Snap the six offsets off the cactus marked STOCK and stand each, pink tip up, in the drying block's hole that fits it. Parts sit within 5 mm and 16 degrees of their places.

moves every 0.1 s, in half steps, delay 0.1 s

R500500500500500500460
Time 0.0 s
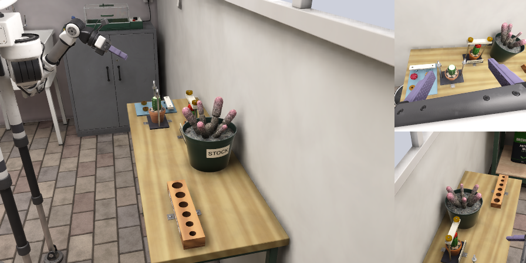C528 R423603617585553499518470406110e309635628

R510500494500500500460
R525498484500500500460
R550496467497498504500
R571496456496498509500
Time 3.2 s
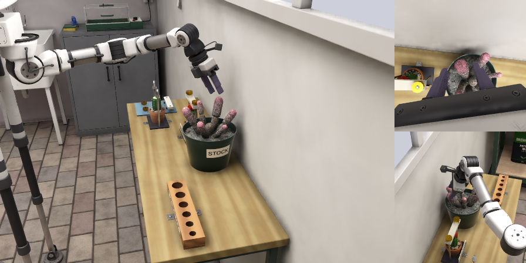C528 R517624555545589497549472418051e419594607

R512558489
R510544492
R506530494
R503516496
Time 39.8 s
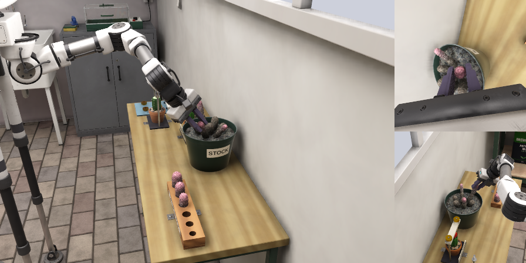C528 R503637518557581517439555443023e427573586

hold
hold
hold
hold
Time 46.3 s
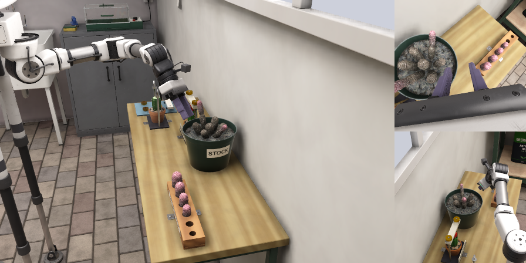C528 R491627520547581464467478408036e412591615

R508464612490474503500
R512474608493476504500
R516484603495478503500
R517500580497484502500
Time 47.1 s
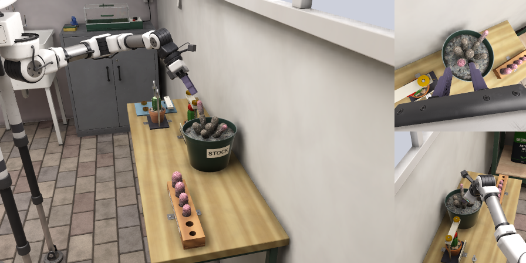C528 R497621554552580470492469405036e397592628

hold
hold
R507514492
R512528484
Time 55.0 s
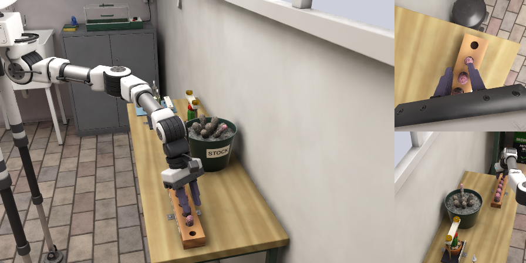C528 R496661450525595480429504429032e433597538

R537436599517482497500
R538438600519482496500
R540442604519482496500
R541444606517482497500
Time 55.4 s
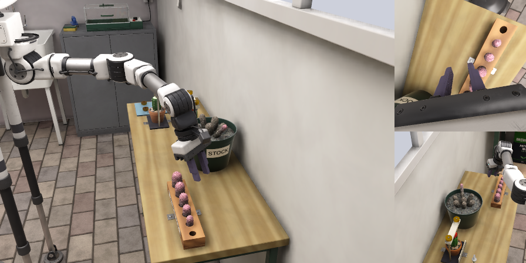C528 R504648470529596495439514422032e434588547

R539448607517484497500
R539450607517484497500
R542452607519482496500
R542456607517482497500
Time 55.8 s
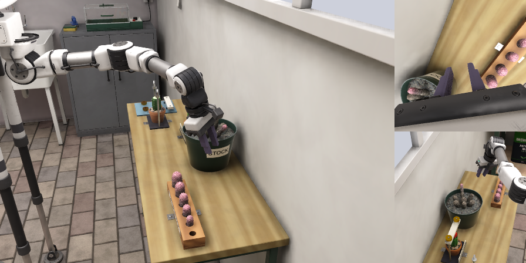C528 R511639489530595508447523418032e434582553

R540462604515484498500
R535470595512488498500
R525486573
R516500549504498500500
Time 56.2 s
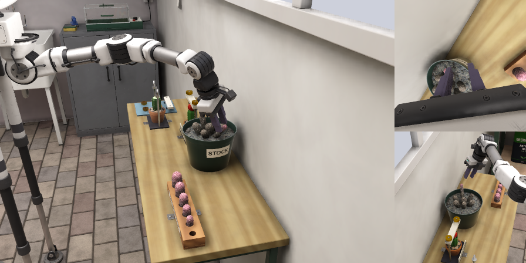C528 R520630512531593522458534416032e433578558

R507506526
hold
hold
hold
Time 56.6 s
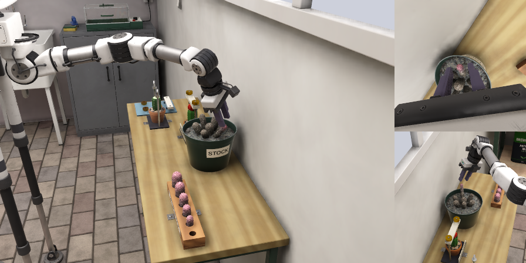C528 R521631517530592523458535416032e433578560

hold
R502512508
R505522518
R505532520
R503532517
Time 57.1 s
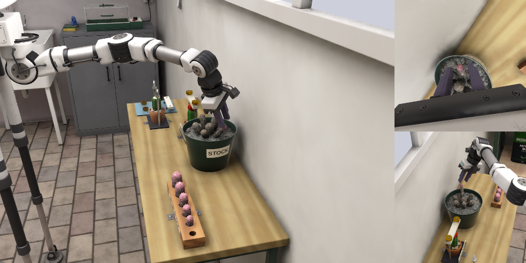C528 R522633518530592523458535416032e433579561

R501528511
R502520508
R500512504
hold
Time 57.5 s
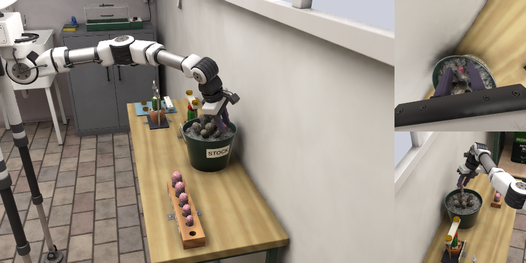C528 R522639521530592523458535416032e434582563

hold
R500500500500498500482
hold
hold
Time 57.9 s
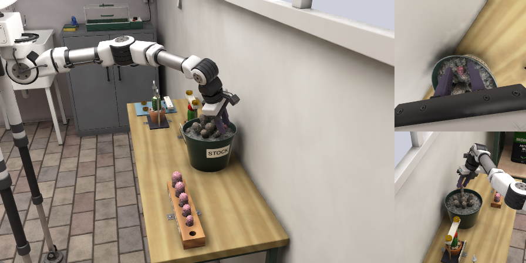C528 R522639521530592523458535416032e434582563

hold
hold
hold
R500498500498502501500
R500498500496508505500
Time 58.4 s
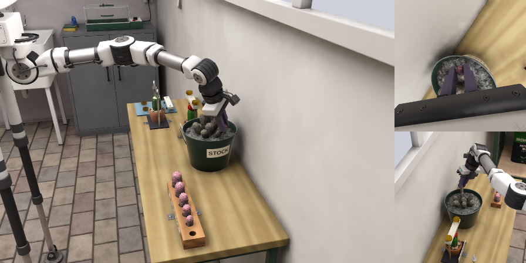C528 R522639521530593523458534416015e434582563

R502498499491516509500
R501496497491520512500
R501496497489522513500
R503494496491516509500
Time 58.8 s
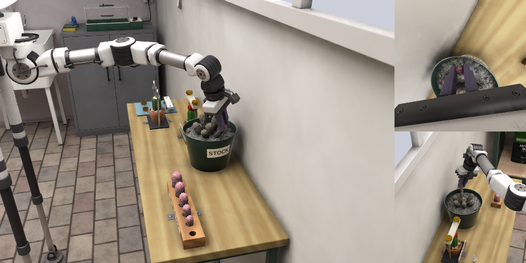C528 R522639521525596513446525420016e434583564

R503492496496510505500
R500494496499504503500
hold
hold
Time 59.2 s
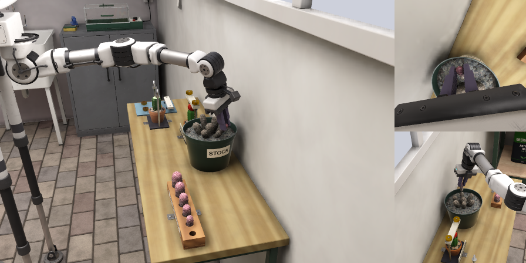C528 R523638520523597510442522422015e434583564

hold
R499492487500502500500
R496482468497502499500
R487482436492508498500
R479490413485512494500
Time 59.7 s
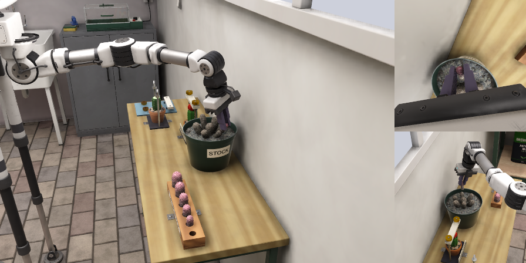C528 R522636516523597509441521422015e434582561

R474500396480518493500
R469506387477522492500
R467512383475524491500
R465516384475524491500
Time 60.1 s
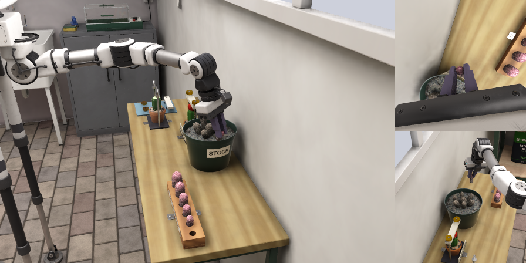C528 R516636494528596492432514428015e434584561

R466520386473524492500e503540496
R465522384472524491500
R464526387474524490500
R464528387475524491500
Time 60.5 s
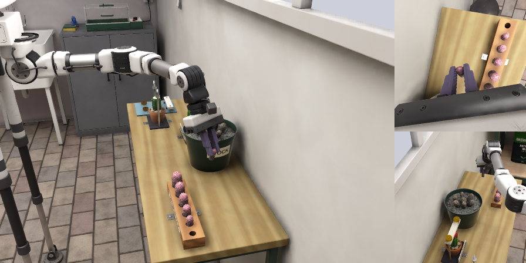C528 R510640474530591472422507437015e435590559

R466530391475524491500
R466536391475522491500
R466542393474522490500
R469548398475522491500
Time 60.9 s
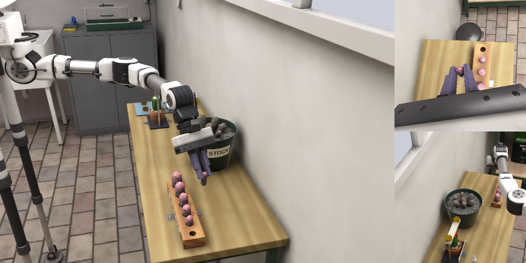C528 R502647448529581450412502452015e434601552

R473556414477520492500
R477562430483516494500
R485558456488510495500
R492546477
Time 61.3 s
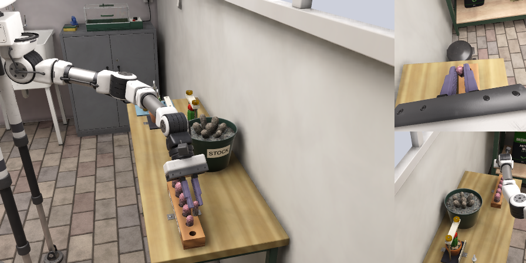C528 R496659432525572435407500464015e432612545

R498526492
hold
hold
hold
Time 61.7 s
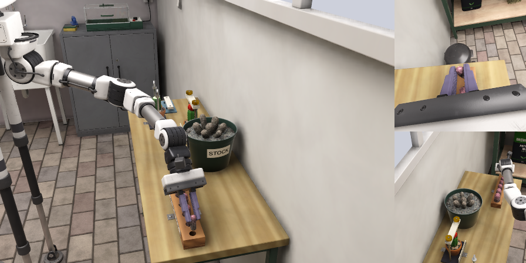C528 R496663430525571434406500465015e432614544

R501516502
R501532502
R500542500
R500538500
R501534502500500500497
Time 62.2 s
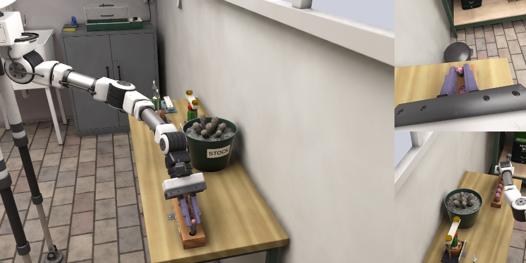C528 R496669430525571434406500465016e431618543

R500522500
R500510500
hold
hold
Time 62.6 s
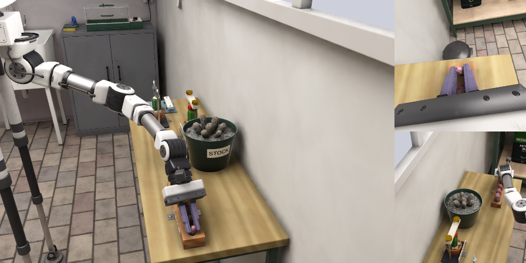C528 R496673430525570433406500465015e430619543

hold
hold
R501502502500500500515
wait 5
R501492502
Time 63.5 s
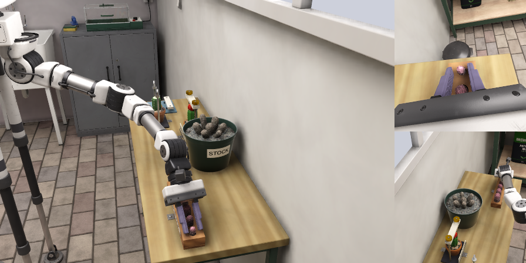C528 R496673430525570433406500465030e430619543

R498478505
R495454512
R494434517
R491422521
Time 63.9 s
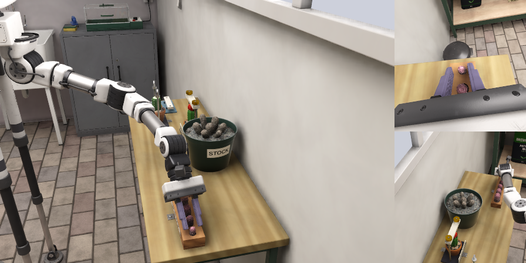C528 R495669431525570433406500465030e431617545

R491420521
R492430518
R494446515
R496468509
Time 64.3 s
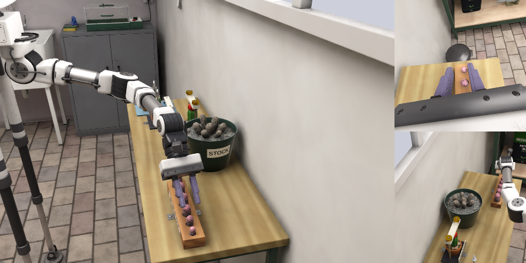C528 R494653436525570433406500465030e433610553

R500486504
hold
hold
hold
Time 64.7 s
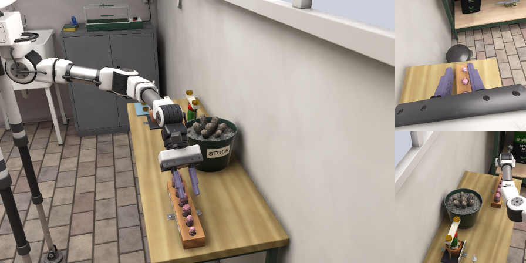C528 R493649437525570433406500465030e434608554

hold
hold
hold
hold
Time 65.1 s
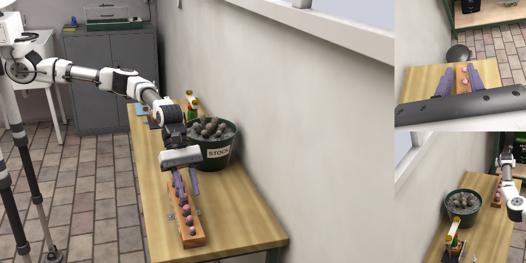C528 R493649437525570433406500465030e434608554

hold
hold
hold
hold
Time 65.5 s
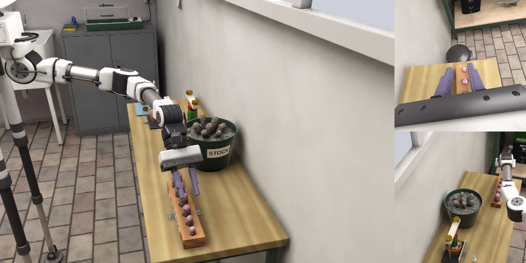C528 R493649437525570433406500465030e434608554

done
